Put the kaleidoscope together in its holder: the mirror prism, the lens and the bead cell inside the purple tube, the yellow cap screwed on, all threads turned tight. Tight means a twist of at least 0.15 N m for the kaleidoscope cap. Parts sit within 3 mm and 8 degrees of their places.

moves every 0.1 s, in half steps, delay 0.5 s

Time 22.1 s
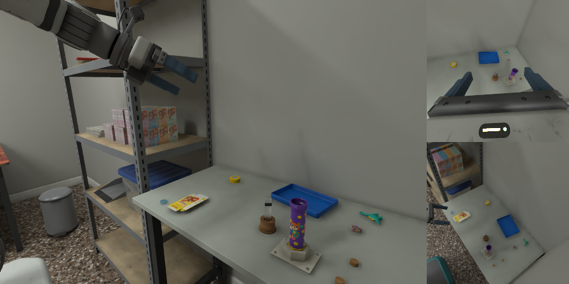C513 R486497386581550532547478414110e398454285

hold
R506506502499502502500
R518518505499506504485
R540538512499512509500
R561562516500520514478
R575578521502526516500
R579582521502526516478
R577582522502524516500
R577582522503524514477
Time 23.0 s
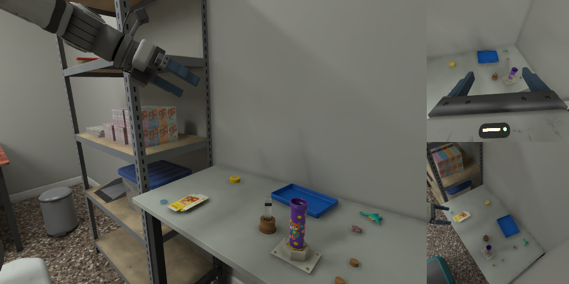C513 R488499386581552529545479413097e399453287

R576584524506524513500
R574584522507524512490
R573584520507524512500
R571584520508522510500
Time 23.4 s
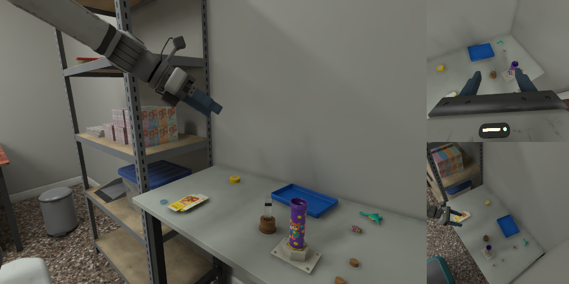C513 R503515391578560516531484406067e407450305

R569588522508522510500
R566590520509520508500
R559592520509520508500
R549594516509518508500
